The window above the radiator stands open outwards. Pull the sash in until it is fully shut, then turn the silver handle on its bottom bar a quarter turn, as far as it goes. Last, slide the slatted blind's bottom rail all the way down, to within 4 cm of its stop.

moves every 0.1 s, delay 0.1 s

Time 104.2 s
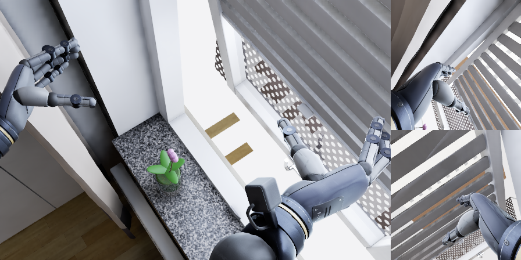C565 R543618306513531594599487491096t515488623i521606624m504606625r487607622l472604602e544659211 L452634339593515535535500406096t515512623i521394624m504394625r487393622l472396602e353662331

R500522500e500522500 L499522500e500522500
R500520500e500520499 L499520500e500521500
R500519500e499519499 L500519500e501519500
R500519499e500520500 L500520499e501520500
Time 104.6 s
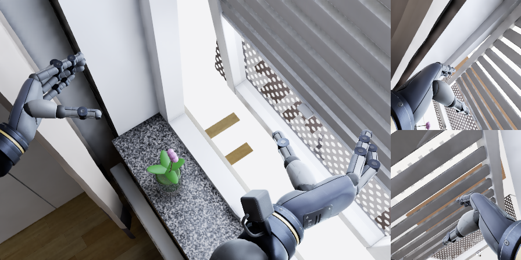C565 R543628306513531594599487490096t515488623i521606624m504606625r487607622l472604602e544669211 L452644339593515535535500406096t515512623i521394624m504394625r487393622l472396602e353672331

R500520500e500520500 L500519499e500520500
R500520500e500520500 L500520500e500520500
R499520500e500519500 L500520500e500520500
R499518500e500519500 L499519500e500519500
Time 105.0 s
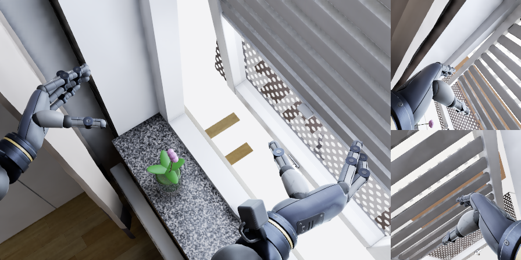C565 R543636306513531594599487490096t515488623i521606624m504606625r487607622l472604602e544678211 L452653339593515535535500406096t515512623i521394624m504394625r487393622l472396602e353681331

R500519500e500519500 L499519500e500519500
R500518500e500519500 L499518500e500518500
R500518500e500519500 L500518500e500519500
R500520500e500520500 L500519500e500520500
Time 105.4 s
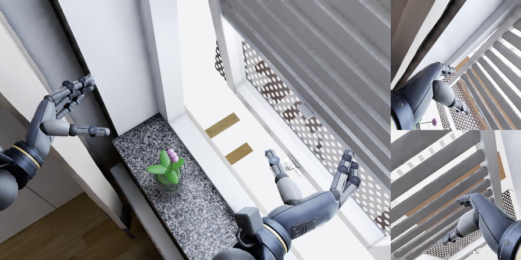C565 R543645306513531594599487490096t515488623i521606624m504606625r487607622l472604602e544686211 L452662339593515535535500406096t515512623i521394624m504394625r487393622l472396602e353689331

R500520500e499519499 L500519500e500520500
R499520500e500520499 L500520500e500520500
R499519499e500520500 L500520500e500520500
R500520499e500520500 L500520500e500520500
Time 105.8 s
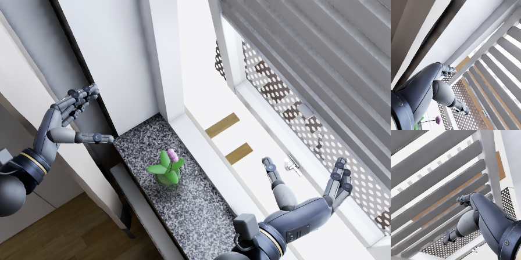C565 R543654306513531594599487491096t515488623i521606624m504606625r487607622l472604602e544695211 L452670339593515535535500406096t515512623i521394624m504394625r487393622l472396602e353698331

R500519500e499519499 L500519500e500519500
R500515500e497515498 L500515500e501517499
R500510500e497510498 L500511500e501513499
R499506500e499506499 L499506499
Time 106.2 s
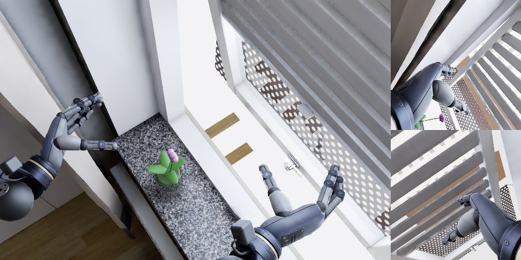C565 R543662306513531594599487491096t515488623i521606624m504606625r487607622l472604602e543703211 L452678339593515535535500406096t515512623i521394624m504394625r487393622l472396602e353706331

hold
hold
hold
hold
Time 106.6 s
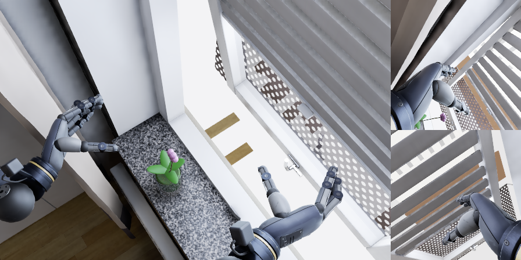C565 R543663306513531594599487490096t515488623i521606624m504606625r487607622l472604602e543704210 L452680339593515535535500406096t515512623i521394624m504394625r487393622l472396602e353708330

R500500500
R500501500t500506501i500494501m500493500r500493500l500495503 L500500499
R501502501498500499500t500512501i500488501m500488500r500488500l500491505 L501500498
R502505504496499497500t500512501i500487501m500488500r500488500l500491504 L501500497
R504509507494498495500t500512500i500489500m500488500r500488500l501490504 L501500496
R506513509491498493500t500512500i500489500m500488500r500488500l501492503 L502500495
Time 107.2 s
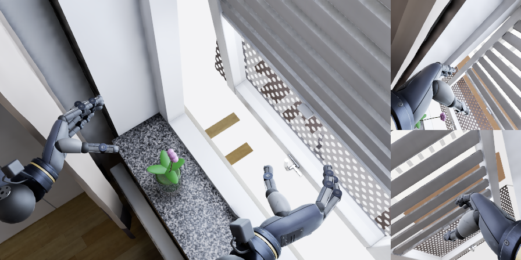C565 R544664307513533593598484491081t515499624i521594626m504596625r488596622l472596607e543705211 L452680338593515535535500406096t515512623i521394624m504394625r487393622l472396602e354708330

R508518511488497491500t500512500i500489500m500488500r500488500l500487502 L502500494
R509522514486496490500t500512500i500489500m500488500r500488500l500486501 L502500494
R509525516485496488500t500511500i500488500m500488500r500488500l500489500 L502500494
R509527517483496487500t500510500i500495500m500495500r500495500l500498499 L502501494
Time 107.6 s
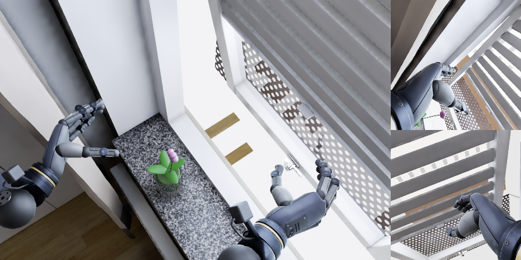C565 R547672311514547587596471500053t515513624i521580626m504581625r488581622l473581610e545707213 L453680336593515535535500406096t515512623i521394624m504394625r487393622l472396602e355707330

R509529517482495487500t500502500i500494500m500495500r500495500l500497500 L502501493
R509531516483495487500t500502500i500497500m500497500l500497500e501502501 L502500493
R509532516483495487500t500502499i500496499m500498499e500499501 L502500493
R508533515483494487500t500501500i500499500m500499500l500499500 L502500493
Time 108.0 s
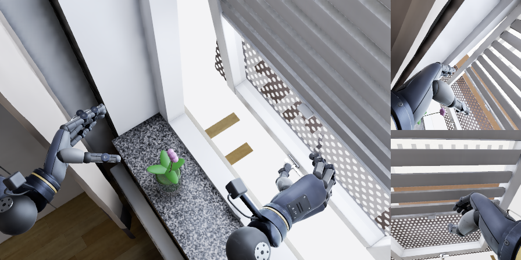C565 R551686318519565574588455517037t515520624i521572626m504573625r488573622l472575609e546709214 L454680333593515535535500406096t515512623i521394624m504394625r487393622l472396602e357706330

R507534515483494487500t500503500i500498500m500499500 L502500494
R507535516483494487500t501508499i500496500m500497500 L502500495
R507537516483493487500t500501500i500501500m500499500 L502500495
R506538515483493488500 L502500495
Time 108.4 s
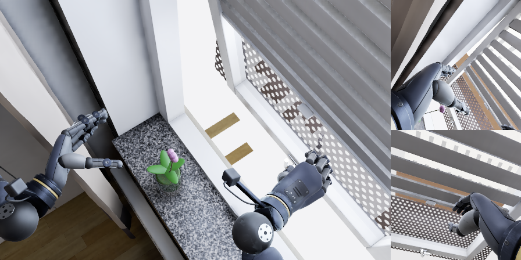C565 R555701324528578557575446537031t515524624i521569625m504571625r488572622l472574609e546708216 L455680330593515535535500406096t515512623i521394624m504394625r487393622l472396602e359705330

R505538514484493488500m500501500 L501500495
R505540514484493487500e502498509 L501500497
R505541513483492487500t500499500e502499511
R505542513483492488500e504503513 L500500500
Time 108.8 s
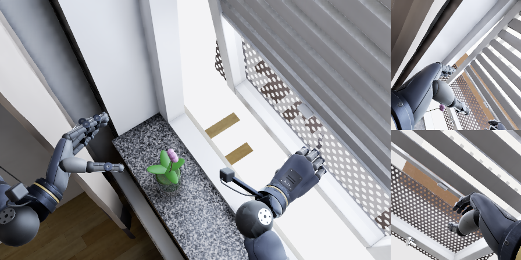C565 R558717330537583542562445556033t515523624i521571625m504571625r488572622l472574609e547708220 L456680328593515535535500406096t515512623i521394624m504394625r487393622l472396602e361704329

R504544513484492488500e505508516
R504546513484492488500e506512517
R504546512484491488500e506518518
R503545511485491488500e507527517
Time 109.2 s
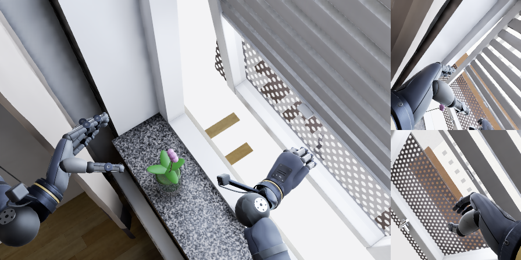C565 R561736335549584525543452576034t515522624i521571625m504571625r488572622l472574609e549711227 L456680328593515535535500406096t515512623i521394624m504394625r487393622l472396602e361704329

R501543511486492489500e507539518
R503541508487493490500e505564515
R504544508487493490500e499575516
R501547512487492490500e494561518
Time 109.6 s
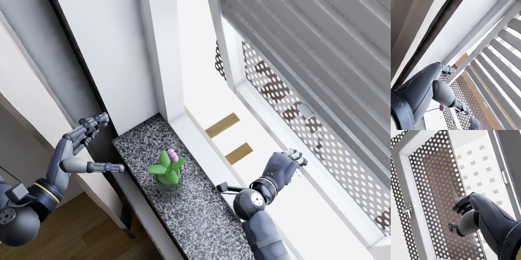C565 R563758339562578512524468592034t515522624i521571625m504571625r488572622l472574609e552730234 L456680328593515535535500406096t515512623i521394624m504394625r487393622l472396602e361704329

R498548516487492490500
R497547518489493492500
R497544521493495494500
R497542524495496496500
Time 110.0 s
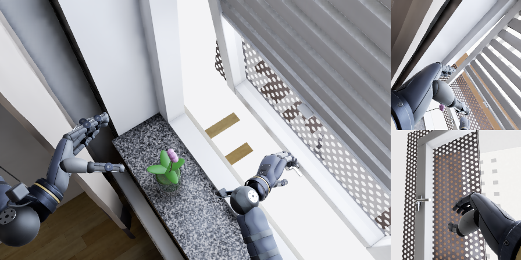C565 R563778345571570505510483598034t515522624i521571625m504571625r488572622l472574609e548753242 L456680328593515535535500406096t515512623i521394624m504394625r487393622l472396602e361704329

R496537526
R495532526499499499500
R495525522
R497520517
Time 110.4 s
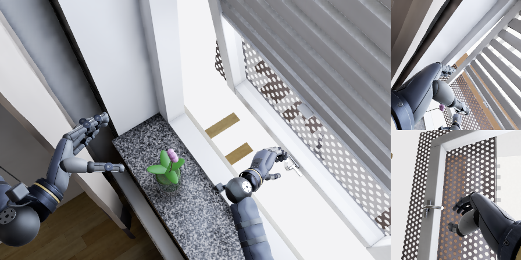C565 R562795357573568504506488599034t515522624i521571625m504571625r488572622l472574609e542767252 L456680328593515535535500406096t515512623i521394624m504394625r487393622l472396602e361704329

R498514512
R499509507
R499503504
hold
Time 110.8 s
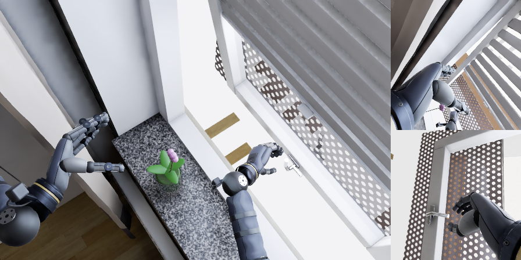C565 R561801363574568504505488599034t515522624i521571625m504571625r488572622l472574609e537772257 L456680328593515535535500406096t515512623i521394624m504394625r487393622l472396602e361704329

R500500500
hold
hold
hold
R501502500t500502500i500498500r500499500l500499500
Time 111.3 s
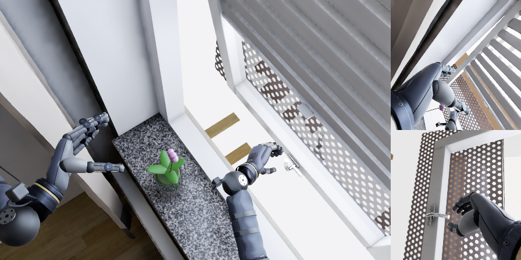C565 R561802363574568504505488599034t515522624i521571625m504571625r488572622l472574609e537773258 L456680328593515535535500406096t515512623i521394624m504394625r487393622l472396602e361704329

R504505501500501500500t500506499i500496499m500499500
R508510503t500502500i500498500
R511514505501502500500t500499500i500501500l500499500
R514518506501503500500
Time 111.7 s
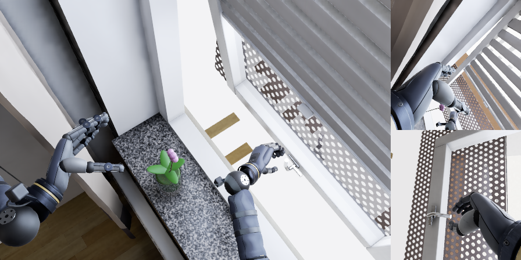C565 R563805364574568503506488599029t515526624i521569625m504570625r488571622l472574609e537773258 L456680328593515535535500406096t515512623i521394624m504394625r487393622l472396602e361704329

R516521507501503500500i500501500
R517522506501502500500
R517521505500502500500r500499500l500499500
R516517504500502500500t500504500i500498500m500499500
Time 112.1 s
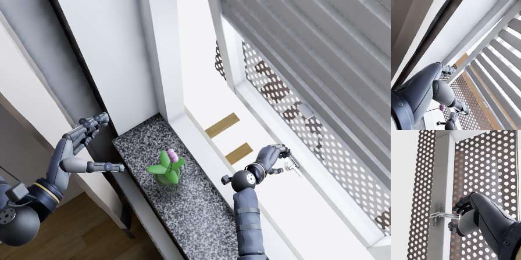C565 R570814366573568501511487599032t515524624i521570625m504570625r488571622l472573609e533776261 L456680328593515535535500406096t515512623i521394624m504394625r487393622l472396602e361704329

R513514503t500499500i500501500m500501500
R510511501t500504500i500498500m500499500
R508508500i500496500m500496500r500496500l500496500
R505505500i500498500m500499500
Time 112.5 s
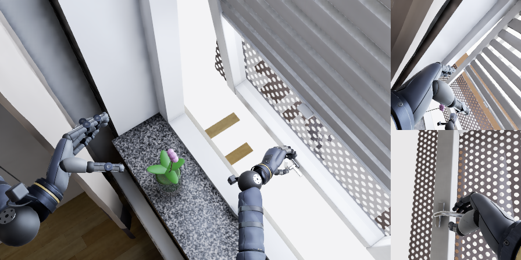C565 R576820367573568500512487598029t515526624i521569625m504570625r488570622l472572609e531778264 L456680328593515535535500406096t515512623i521394624m504394625r487393622l472396602e361704329

R503503500t501513497i500493498m500496499
Rt500502500i500498500m500499500
Rt501509498i500494499m500497500
Rt501512496i500492498m500496499r500495500l500495500
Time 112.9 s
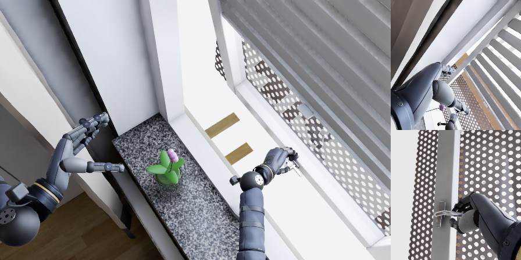C565 R577821368573568500512487598017t516533623i521565625m504566625r488566622l472568609e531778265 L456680328593515535535500406096t515512623i521394624m504394625r487393622l472396602e361704329

Rt502522491i499487496m500493498l500494500
Rt502521490i499485495m500493497
Rt503520491i499484494m500494498r500497500l500497500
Ri500483494m500496499r500497500l500498500
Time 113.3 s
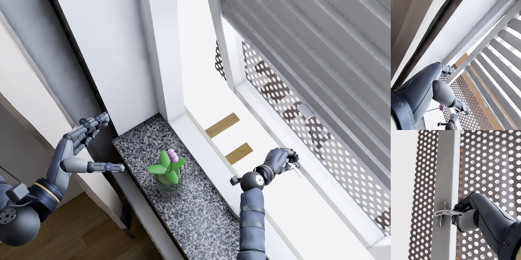C565 R578821367574568500512487598000t515545619i520561624m504559622r488562622l472563609e531778265 L456680328593515534535500406096t515512623i521394624m504394625r487393622l472396602e361704329

Rt504513494i500484494m500497499r500496500l500497500
R495499502t504512495i500486495m500496500r500496500l500497500
R495499503t504513494
Rt504514494i499486495m500497500r500498500l500498500
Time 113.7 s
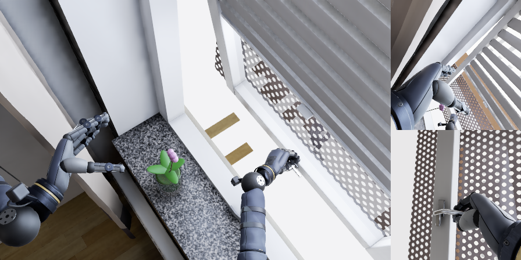C565 R578821367574568500512487598000t515548619i521556624m504555622r488557622l472559609e531778264 L456680328593515535535500406096t515512623i521394624m504394625r487393622l472396602e361704329

R494500502t504516492i499485494m500496499r500498500l500497500
R491500499500500501500r500498500
R487501495t505517492i500484494r500498500l501498500
R478502490499499502500i500483493m501496499r500498500l501498500
R470502485498499503500
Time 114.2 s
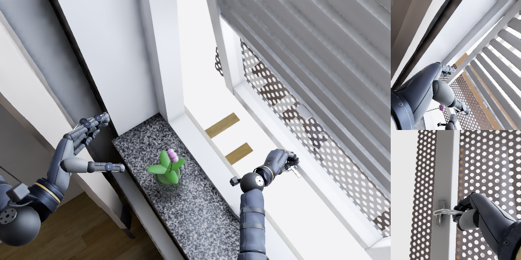C565 R577821366573568499513487598000t514548619i520556624m504554623r488554622l472556609e531778263 L456680328593515535535500406096t515512623i521394624m504394625r487393622l472396602e361704329

R463503481498499504500t505517492i499480492r500498500l500498500e505501481
R459503478498500504500m500495498e505501481
R458502477498500503500
R457501477498499503500t506519490i504482493r500499500l500499500
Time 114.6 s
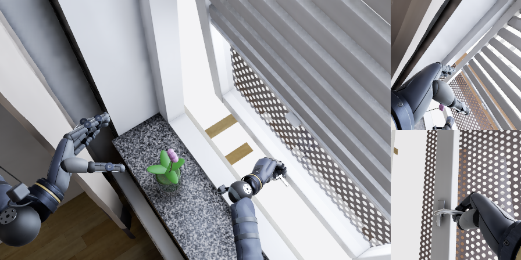C565 R565823358570571498513490599000t514548620i516556625m504553623r488552622l473554610e534779255 L457680328593515535535500406096t515512623i521394624m504394625r487393622l472396602e361704329

R457501476497499504500t507520490m500495498r500499500
R456500476497499505500i502481492
R454501476497499505500i497479491m500495498r500499500l500499500
R454502476497499504500r500499500
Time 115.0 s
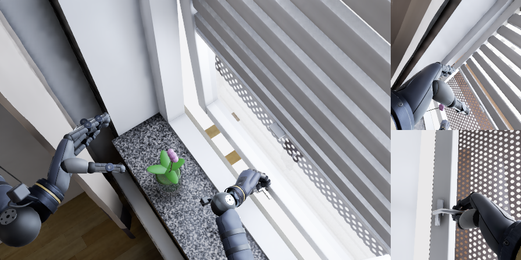C565 R550823347567574496514493599000t516550620i524556626m504551623r488551622l472553610e535779248 L457680328593515534535500406096t515512623i521394624m504394625r487393622l472396602e361704329

R455502477497499504500i494479490
R456501478497499504500t503520489i495482492
R460500480497499504500
R464499483497498504500
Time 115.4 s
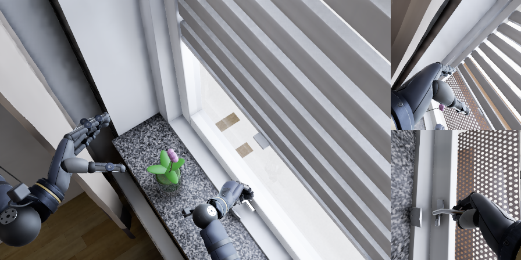C565 R535823337564576493515496599000t515550620i522556626m504550623r488550622l472552610e534781243 L457680328593516535535500406096t515512623i521394624m504394625r487393622l472396602e361704329

R470499487
R473499490498499503500
R476500492e498503502
R478500493498498502500e498502502
